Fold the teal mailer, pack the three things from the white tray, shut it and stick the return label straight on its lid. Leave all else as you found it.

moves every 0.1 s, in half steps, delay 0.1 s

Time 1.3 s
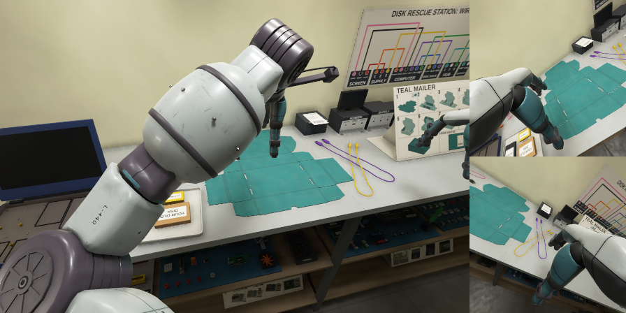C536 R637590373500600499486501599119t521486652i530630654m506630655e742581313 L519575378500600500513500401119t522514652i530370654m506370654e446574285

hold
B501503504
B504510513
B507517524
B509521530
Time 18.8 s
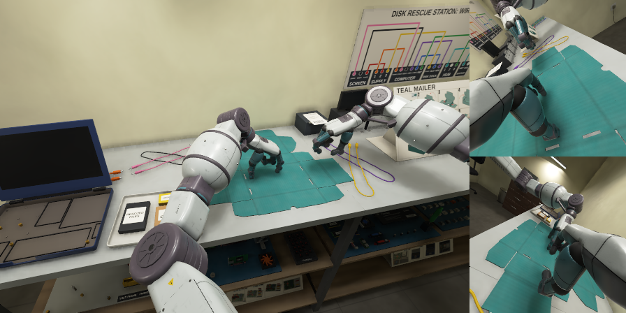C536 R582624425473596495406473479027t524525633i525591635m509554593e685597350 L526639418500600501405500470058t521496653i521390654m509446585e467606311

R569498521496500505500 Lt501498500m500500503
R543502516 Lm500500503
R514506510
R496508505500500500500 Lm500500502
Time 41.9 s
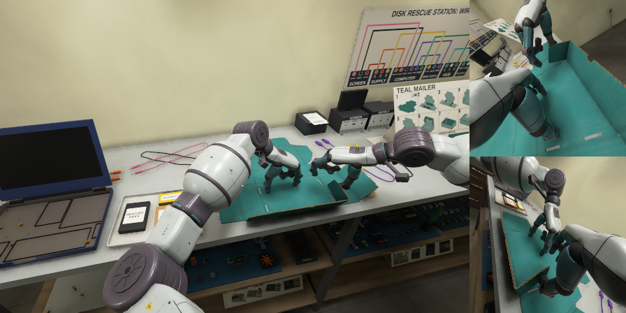C536 R571627391473595514414469542039t522517645i522599646m509554593e716595331 L538639399500600501405501470058t521496653i522389655m508446593e457610302

R447518473494464490500 Lt499501500
R455524467496464491500
R461530460496464491500
R470532457496462493500e468510518 Li502495501
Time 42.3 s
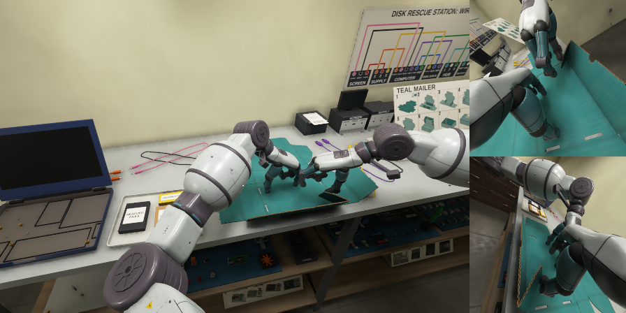C536 R561631383477597506404477518039t522518645i522599646m509554593e706595339 L539639399500600501405500470059t521496653i522388654m508446593e457610302

R480530459497466497500
R492520477498478499500t500499500
R500510500498496499500t501499500
R507496527498516501500
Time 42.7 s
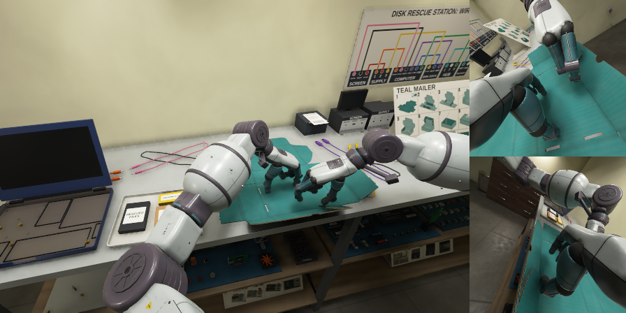C536 R558635376479598501402479499038t521518645i522599646m509554593e701598341 L538639399500600501405500470058t521496653i522388655m508446593e457610302

R515484545499532502500 Li501495500
R526478555500538506500t501499500 Lt498501501
R535478555501538511500
R545484550503538511500e548486470
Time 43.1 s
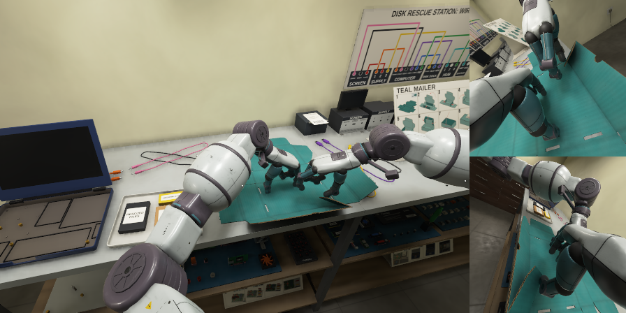C536 R561630384477597505405477520039t522517645i522599646m509554593e704596340 L538639399500600501405500470058t521495653i521388655m508446593e457610302

R550488543503538511500 Li502495500
R553494535505538512500
R557500528506536510500t499500500 Lt499502499
R560504523504530507500
